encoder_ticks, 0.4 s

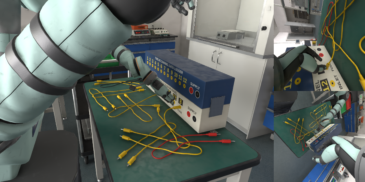R joints 136 54 -68 77 152 -121 -1, 499 -99 452, 46 -39 -80, 0 90 -44, 8, tips 13 25 105, 13 54 105, 6 37 63. L joints 97 71 -93 114 52 -31 17, 586 142 83, 61 12 -78, -24 97 -5, 8, tips 13 -25 104, 13 -54 105, 6 -36 62. Torso joints 179. Base. Camera 255 -554 458, 24 89 -39, 97 -26 -1
3592,2661,1277,2926,3783,666,2034,8,13,25,105,13,54,105,6,37,63,3147,2851,986,3341,2644,1693,2242,8,13,-25,104,13,-54,105,6,-36,62,179,0,0,2048

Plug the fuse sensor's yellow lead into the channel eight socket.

3592,2661,1277,2926,3783,666,2034,8,13,25,105,13,54,106,5,37,62,3155,2864,1031,3408,2656,1464,2457,7,12,-24,104,12,-54,105,6,-36,62,179,0,0,2048
